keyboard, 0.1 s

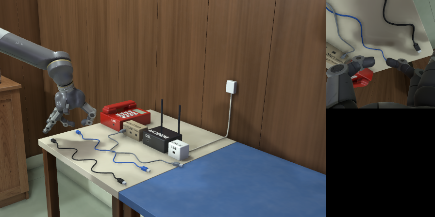R -323 551 1427, 14 94 32, -99 14 2, 25, tips 0 -25 158, 30 125 157, 0 23 160, -30 125 157. Base. Camera 1409, 1 31 95, 100 -3 0

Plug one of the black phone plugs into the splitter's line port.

> a10 s4 k1 q4 l1
